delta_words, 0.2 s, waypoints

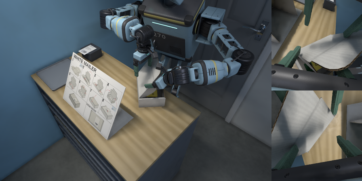R 32 633 801, -1 100 1, -65 0 -76, 104. L 78 666 742, -56 61 56, 65 -10 75, 84. Base. Camera 836, -1 71 71, 100 2 0

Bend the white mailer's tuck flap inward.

R down 1 near 1 tipaway 0 close 1 L right 23 up 22 near 20 open 3 B500500500
